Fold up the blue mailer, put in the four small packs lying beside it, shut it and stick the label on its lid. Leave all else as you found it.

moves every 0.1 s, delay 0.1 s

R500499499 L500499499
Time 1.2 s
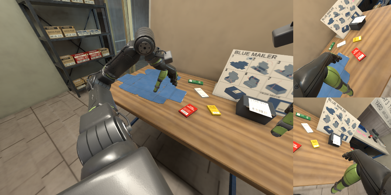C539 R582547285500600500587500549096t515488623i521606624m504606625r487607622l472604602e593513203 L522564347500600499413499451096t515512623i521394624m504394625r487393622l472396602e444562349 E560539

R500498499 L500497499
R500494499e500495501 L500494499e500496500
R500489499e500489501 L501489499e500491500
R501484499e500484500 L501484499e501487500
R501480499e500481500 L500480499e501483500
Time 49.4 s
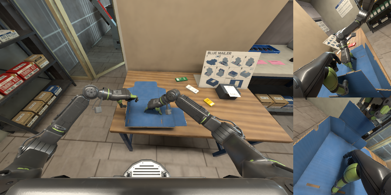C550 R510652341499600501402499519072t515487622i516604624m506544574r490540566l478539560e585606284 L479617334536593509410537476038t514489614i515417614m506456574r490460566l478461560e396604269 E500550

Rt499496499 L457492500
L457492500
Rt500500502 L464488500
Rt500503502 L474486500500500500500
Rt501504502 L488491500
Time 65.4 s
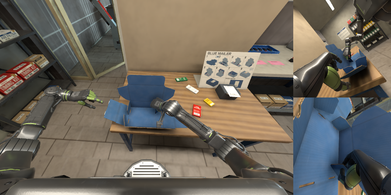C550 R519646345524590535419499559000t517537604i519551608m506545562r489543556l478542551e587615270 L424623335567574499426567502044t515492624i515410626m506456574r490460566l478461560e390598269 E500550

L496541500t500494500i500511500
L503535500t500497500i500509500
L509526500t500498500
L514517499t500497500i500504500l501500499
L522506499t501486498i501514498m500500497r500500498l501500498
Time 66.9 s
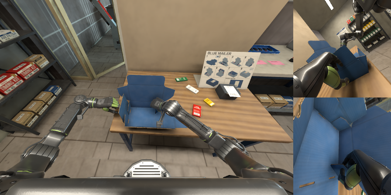C550 R519645345524590535419499559000t517537604i519551608m506545562r489543556l478542551e587615270 L460632333567574498426567502027t515482624i515425626m506457574r490460566l479461560e400610265 E500550

L524503499500500491500
L520505500
R500508498 L516506500i499493500
R500509497499500500500 L509506499
R500509497501499500500 L502506499i498490501
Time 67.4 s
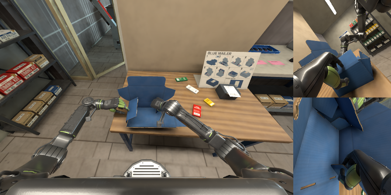C550 R520646346525590535420499559000t517537605i519551608m506545562r489543556l478542551e587615270 L468633333574568498432574502026t515482624i515426624m506456575r490460566l479461560e405614265 E500550

L499508500i499493501
L501510500i499494501
L503511500
L504511500i499499501
hold
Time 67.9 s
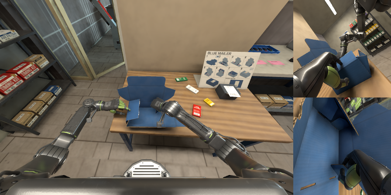C550 R520646346525589537419498559000t517537605i519551608m506545562r489543556l478542551e587615270 L467636333574567498433574502031t515482624i514417625m506456575r490460566l479461560e406614265 E500550

L503506500i500504500
Li501506500
Li501508500
R500509497 Li501509500
L503505500499499503500t500510500i501499500
L501504499499497506500t500522500i501485500e491497494
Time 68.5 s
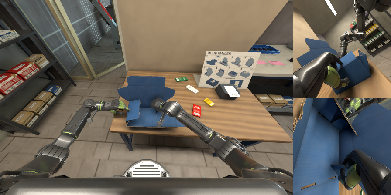C550 R520646346525589537419498559000t517537605i519551608m506545562r489543556l478542551e587615270 L467636333574567499433574502032t515484624i515417625m506456575r490460566l479461560e406614265 E500550

L499502498499494510500t500528499i501474497
L498500497499493514500i501475495
L497497497499493516500i502484494
L497495496499491517500t500503499i501494497
L498494495498487516500i501500500
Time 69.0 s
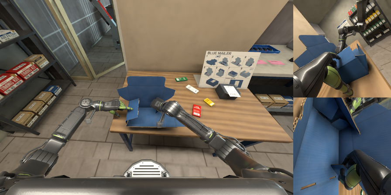C550 R520646346525590537419498559000t517537605i519551608m506545562r489543556l478542551e587615270 L465636332555583506418556491074t515512623i516388620m506456575r490460566l479461560e396610259 E500550

L498495494498484515500i500505503
L499495493497483514500i499509504
L500496492496481512500i498513505
L501497491495480511500i498515504
L503498490495479510500i499515504
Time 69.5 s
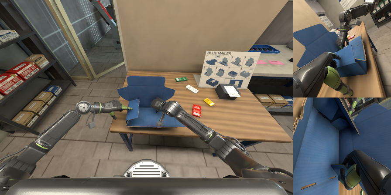C550 R520646346525589537419498559000t517537605i519551608m506545562r489543556l478542551e587615270 L464634328533593514414536463073t515512623i516391622m506456575r490460566l479461560e387604253 E500550

L504499489495478509500i500514503
L505500489494476508500i501512503
L507501489494475507500i501511503
L508502489494475505500i502510503
L508503490494475504500
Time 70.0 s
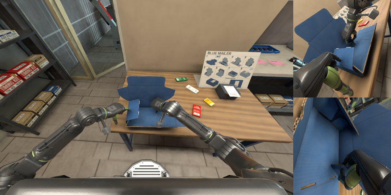C550 R520646346525589537419498559000t517537605i519551608m506545562r489543556l478542551e587615270 L466632322513598516439521423069t515512623i514401625m506456575r490460566l479461560e391609246 E500550

L509504491496475503500
L511506491499475502500
L512507492501475501500i503506501
L511507494501478500500
L507506497500487501500i503505501
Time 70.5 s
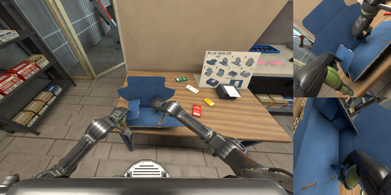C550 R520646346525589537419498559000t517537605i519551608m506545562r489543556l478542551e587615270 L471633319506597522481523405068t515512623i515402626m506456575r490460566l479461560e411624239 E500550

L503505498
hold
hold
L502504499500499500500t500491502i501509503
L503504500502497500500t500483502i500507501
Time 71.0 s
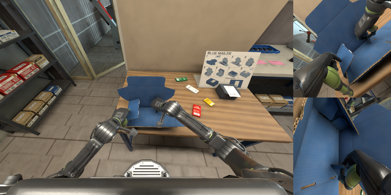C550 R520646346525589537419498559000t517537605i519551608m506545562r489543556l478542551e587615270 L471633319504597524486525404067t515511623i515402626m506456575r490460566l479461560e414625238 E500550

L503504500502498500500i500504500
L502505501502500501500t500498501i500501500
L501504502t500500501i501502501m500500498r500500499l500500499
L501503503t500496501i501507502m500500497r500500497l500500497
L501503504t501488500i502511501m500500497l501500497
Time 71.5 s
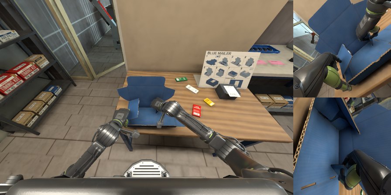C550 R520646346525589537419498559000t517537605i519551608m506545562r489543556l478542551e587615270 L472633320504596529488529405054t515500626i514406627m506456573r490460565l479461559e415626236 E500550

L501504504m500500497r500500497
L501505503497500500500m500500497r500500497l501499498
L501505503495500501500t500496500i501508500m500500497r500500497l500500498
L502507504492500501500t500496500i501509500m500500497r500500497l500500498
L503508505488500502500t500495500m500500497r500500497l500500498
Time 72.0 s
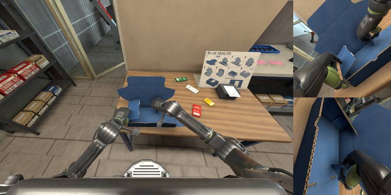C550 R520646346525589537419498559000t517537605i519551608m506545562r489543556l478542551e587615270 L472633321504596527488527404043t515491625i514411626m506456569r490460561l479460555e415626238 E500550

L504509505486500502500t501495500i501508500m500500497l500499498
L504511504486500502500t501494499i502508499m500500497r500499497l500499498
L502513504486500502500t501494499i502508500m500500497l500499498
L501516504486501502500i503507500m500499498
L500517502488501502500t500495499i502507500r499498499l500499499
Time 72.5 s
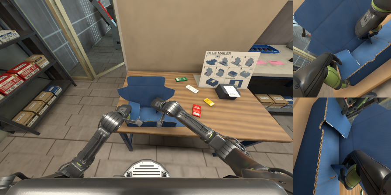C550 R520646346525589537419498559000t517537605i519551608m506545562r489543556l478542551e587615270 L474634323501600508487508401036t515487625i515417626m506456564r491459557l479459552e422627250 E500550

L497515502492500501500t501497500i501505500m500499501r499498500l500500501
L496510502t500498500i499502500m500500503r499499502l500500502
L496506501497500501500t500499500i499500500m500501504r500501503l501501503
Lt500499500m500501504r500501504l501501503
L497504501t499500500i499499500m500501504r500501503l501501503
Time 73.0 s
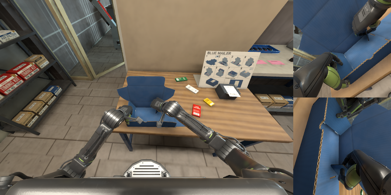C550 R519646346525589537419498559000t517537605i519551608m506545562r489543556l478542551e587615270 L474637323501600502487502401035t516488624i516420625m506456567r490459560l479460554e422627251 E500550

hold
L498503500t499501500i499498500m500500502r500500502
L498502497498502501500t500505500i499494500m500500503r500500502l500500502
L497501496498506501500t500509500i499490500m500500504r500500502
L495502497499510501500t500509500i499491500r500500502
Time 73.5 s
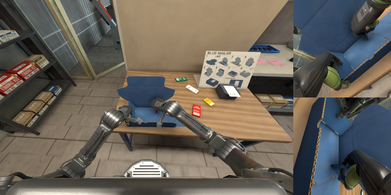C550 R519646346525590537419498559000t517537605i519551608m506545562r489543556l478542551e587615270 L474637322500600501483501402042t515493625i516415626m506457572r490459563l479460558e421627250 E500550

L491502500499517500500i499492500r500500502l500500502
L488502501498524500500i499494500
L486502503498531500500i499496499
L485502506499536500500r500501501l501501500
L487501506499528500500i499500499
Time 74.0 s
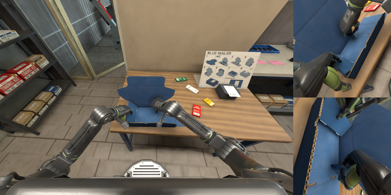C550 R520646346525589537419498559000t517537605i519551608m506545562r489543556l478542551e587615270 L469638322501600501438501421053t515499625i515405625m506457574r490459565l478460559e404618253 E500550

L492501504499513500500i499501500
L497501502i499503501
Li499504501
hold
L497502503499506501500t500490500i499502500
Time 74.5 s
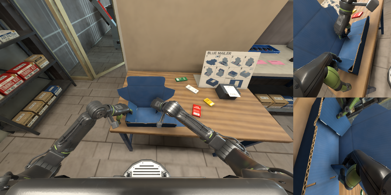C550 R519646346525589537419498559000t517537605i519551608m506545562r489543556l478542551e587615270 L468637323501600501429501429053t515499625i515405625m506457574r490460566l479461559e401616255 E500550

L494502507499520501500t500489500
L493502511499530500500t500489500i500501500
L494501513499534500500t500490500
L497502514499533501500t499500500i500503501
L501503513499531503500t500497499i500510501m500500499r500500499
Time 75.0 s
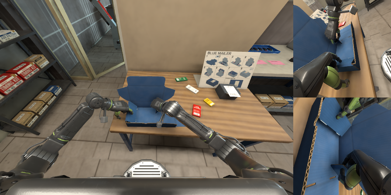C550 R520646346525589537419498559000t517537605i519551608m506545562r489543556l478542551e587615270 L466638328500600500404500473039t515485625i515405625m506457574r490460566l479461559e398609266 E500550

L504504511499525504500m500500498r500499498l500499499
L505506507499516505500t500497500i500509501l500499498
L505508505499508505500t500496500i500508500m500500498r500499498
L505508503500503505500t500496500i500507500
L505510502500500505500r500500499
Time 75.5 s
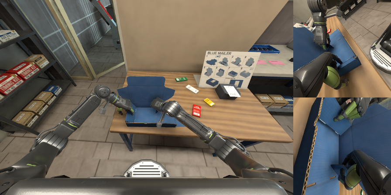C550 R520646346525589537419498559000t517537605i519551608m506545562r489543556l478542551e587615270 L469640332493600501400493500030t515481624i516416626m506457569r490459563l479460557e404606277 E500550

L505512502499499506500t500495500i500506500
L505514502499500506500t500495500i500507500
L505516502499500506500t500495499i500507499
L503517502499499506500t500494499i500507499
L501516502498499506500t500494499i500506499
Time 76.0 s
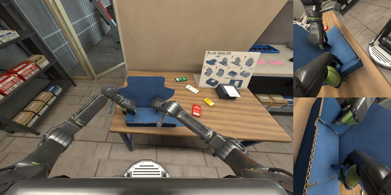C550 R519646346524590537419498559000t517537605i519551608m506545562r489543556l478542551e586615270 L472644333484599501401484500019t515474623i515424625m506456567r490459563l479460557e408607280 E500550

L498512502499499504500i500505500m500500503
L497510502499499502500t500494500i500504500m500500501r500500499l500500498
L497509501t500493499i500504500m500500498r500499497
L497507501t500494499i500501500m500500497l500499498
Lt500496499i500499500r500500498l500499498
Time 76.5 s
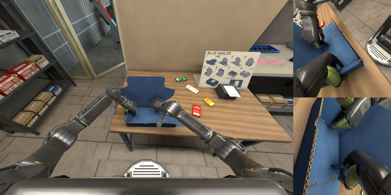C550 R519646346525590537419498559000t517537605i519551608m506545562r489543556l478542551e586615270 L473647334479598501402479500016t515473624i515430625m506455567r490458560l478460555e410607281 E500550

Lt500497500i500497501m500501500r500501500
Lt501498500m500501502r500501502l501500500
Lt501490498i501506499m500501503l501501502
Lt501483496i501514497m500501502l501501501
Lt501481495i501516496
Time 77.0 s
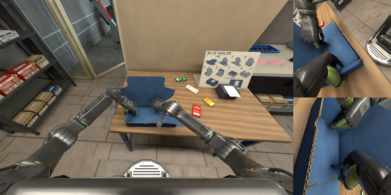C550 R519646346525590537419498559000t517537605i519551608m506545562r489543556l478542551e586615270 L473647334479598501402479500013t515472624i516433624m506455567r490458559l479460555e411607281 E500550

Lt502480494i501512497r500501501
Lt502478493i501509497
Lt502477493i501509498r500501500l500499499
Lt502476492i501509497m500500499
Lt502475491
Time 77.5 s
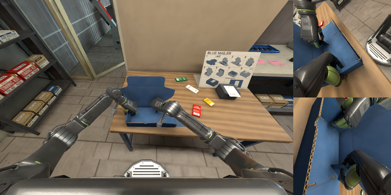C550 R519646346525590537419498559000t517537605i519551608m506545562r489543556l478542551e587615270 L473647334478598501402478501008t515470624i516440623m506456568r490457559l479460555e411607281 E500550

Lt503474491i502509497
Lt503473490i502510497r500501500l500500499
Lt503472489i502510496m500500499
Lt503471489i501511496r500501499
Lt503470488i501511496m500500498
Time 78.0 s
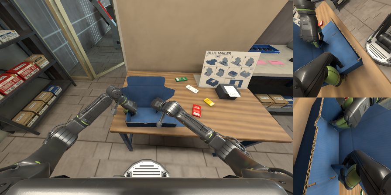C550 R519646346525590537419498559000t517537605i519551608m506545562r489543556l478542551e587615270 L472647334478597501403478501006t515469624i517442623m506455567r490456559l478459553e411607281 E500550

Lt504470487i502512495
Lt504469486l500500499
Lt504468486i502513495
Lt504467485r500501499
Lt504466484i502513494m500501498
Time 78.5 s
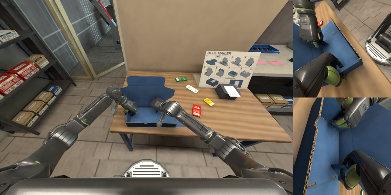C550 R519646346525590537419498559000t517537605i519551608m506545562r489543556l478542551e587615270 L472647334477597501403477501004t515468624i516443622m506455566r490456559l478459553e411607281 E500550

Lt505465484i503514494l501499499
Lt505465483i503515493
Lt505464482m500500498
Lt505463481i502516492
L500501500t506462481i503517492r500501499l500500499
Lt506464482i503517492m500501498
hold
L500502499t505462481
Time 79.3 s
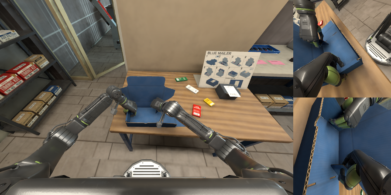C550 R519646346525590537419498559000t517537605i519551608m506545562r489543556l478542551e587615269 L472647334477597501403477501004t516468624i522444622m506454564r490455559l479458551e411607281 E500550

hold
Lt505463481
Lt506463481
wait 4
Li500516493
hold
Lt507463481i501515493
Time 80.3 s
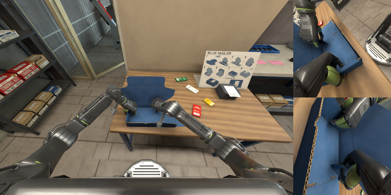C550 R519646346525590537419498559000t517537605i519551608m506545562r489543556l478542551e587615270 L472647334477597500403477501004t516468623i517444622m506454564r490455558l479458551e411607281 E500550

Lr500501499
Li503514494
hold
L500501500
Li501515493
hold
L500502500
hold
Li501514494
hold
Lt508462480
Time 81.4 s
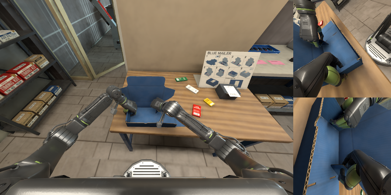C550 R519646346525590537419498559000t517537605i519551608m506545562r489543556l478542551e587615270 L472647334477597500403477501004t516468623i517444622m506454564r490455558l479458551e411607282 E500550

Lt504478491i501508497m500500499
L500503500t500498500i500501500m500500501r500500501
L500504500t500502500i500498500m500500501r500500501
Lt500503500i500496500m500500501r500500501
L499502500t501509499i500490501m500501501r500501501l500501501
L499496500t500510500i499485503m500500502r500503503l500501503
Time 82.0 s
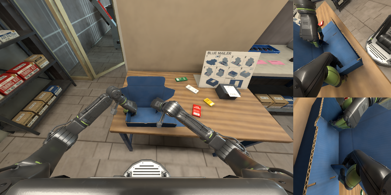C550 R519646345525590537419498559000t517537605i519551608m506545562r489543556l478542551e587615270 L473648334479598500402479500012t516473624i517439622m506454565r490455559l479459551e411607281 E500550

L499488500500499498500i499483503m500503506r500505506l501503504
L499478498500499497500t499502501i499492502m500501507r500503505l500501505
L497471498501499493500i499500500m500503509r500502504
L495468499501499488500m500501506r500501502l500500503
L492471500500500485500t500499500i500504500m500500502l501501502e489500490
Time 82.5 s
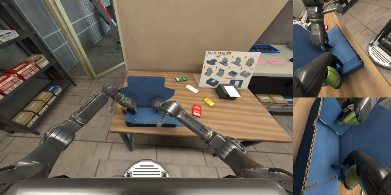C550 R519646345525590537419498559000t517537605i519551608m506545562r489543556l478542551e587615269 L472636333489599500401489499023t515480624i515426625m506457575r490459566l478461557e407605280 E500550

L488478500500500484500l500500502
L485486500500500485500l500500502
L483494500500500488500
L486502501500499492500
L492507500500499496500
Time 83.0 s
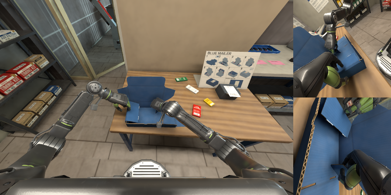C550 R520646346525589537419498559000t517537605i519551608m506545562r489543556l478542551e587615269 L466631333513599500401513500022t515479624i515428626m506456574r490460566l478461560e401607273 E500550

L498509499
L500508500
L500509500
L499509500
L499509500i500501500
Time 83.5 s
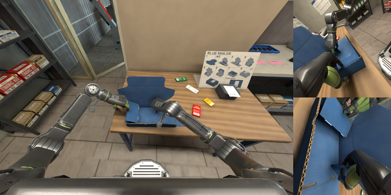C550 R520646346525589537419498559000t517537605i519551608m506545562r489543556l478542551e587615270 L465632334516599501401516499023t515479624i515427625m506456575r490460566l478461560e401607272 E500550

hold
hold
L499504499499499502500t500506500i500496500
L500502499499497502500t500518500i500482500
L503502498499494503500t500528500i500466498
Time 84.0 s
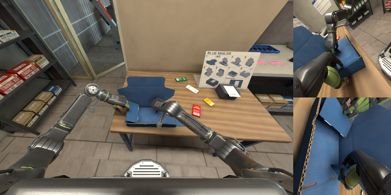C550 R520646346525589537419498559000t517537605i519551608m506545562r489543556l478542551e587615270 L465633333516599501401516498026t515482624i515424625m506456575r490460566l478461560e401607272 E500550

L505502497499492503500t500527499i501464494
L504502496500490502500i501483497
L502504495501488501500t500507498i500499500
L500504495500486500500i500504501
L499502494500483500500
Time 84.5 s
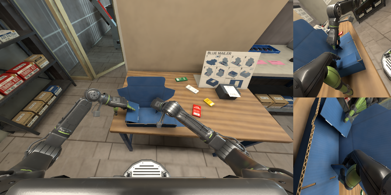C550 R520646345525590537419498559000t517537605i519551608m506545562r489543556l478542551e587615269 L466635331512599503403513480073t515511623i515392623m506456575r490460566l478461560e400609267 E500550

L499501493501481500500
L500500491501480500500
L502499491500479500500
L503499491500478500500
L504501490501477500500
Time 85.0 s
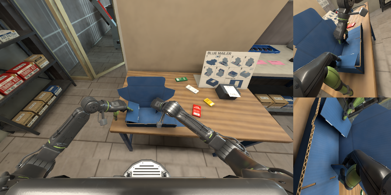C550 R520646346525589537419498559000t517537605i519551608m506545562r489543556l478542551e587615269 L466635328511599507417513445070t515512623i516398625m506456575r490460566l478461560e397612256 E500550

L505501490501476499500
L506501490502475499500
L507502490502475499500i499496498e529522475
L509502491502475499500i499496498
L509502492502475500500i499496498
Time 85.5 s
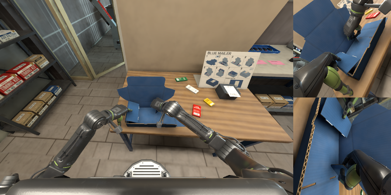C550 R520646346525589537419498559000t517537605i519551608m506545562r489543556l478542551e587615270 L469636323509599514451517414071t515512623i515396624m506456575r490460566l478461560e406621243 E500550

L509502493503476500500
L509503494504478500500i500496499
L505502496503487501500
L501500499501495501500
hold
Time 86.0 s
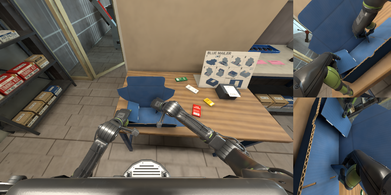C550 R519646346525589537419498559000t517537605i519551608m506545562r489543556l478542551e586615270 L472637320503598521485521404073t515512623i515391623m506456575r490460566l478461560e425629232 E500550

L500500501i499501500
Li499502501
Lt500494501i499508502
L500500500500499500500t500487502i500516503
L501499499501497500500t500490503i500513504m500500499r500500499l501500499
L501500499502497500500t500489502i500515503m500500497r500500497l501500497
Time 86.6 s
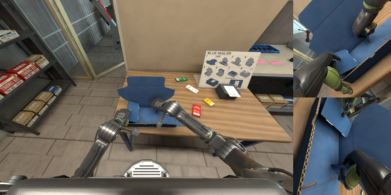C550 R519646346525589537419498559000t517537605i519551608m506545562r489543556l478542551e587615270 L472636320503598522485522404065t515506624i515397624m506456575r490460566l478461560e425629231 E500550

L500501500502499500500t500489501i500516502
L500501502m500500497r500500497l501500497
L499501503m500500497r500500497l501499497
L499502503t500497500i500509501m500500497r500500497
L499503503i500508500m500500497r500500497l500500498
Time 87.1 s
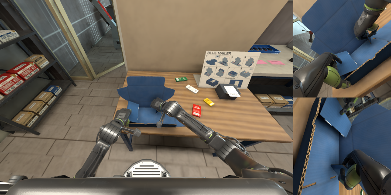C550 R519646346525589537419498559000t517537605i519551608m506545562r489543556l478542551e587615270 L473636321503597525487525404044t515492626i515410626m506456571r490460562l479461556e426629230 E500550

L499503503t500497500m500500497r500500497l500500498
L499503503497499500500m500500497l500500498
L499503504495499500500t500495499i500507500m500500497r500499497l500499498
L500503505493500501500m500500497
L501504506491500501500t500493500i500507500m500500497l500499499
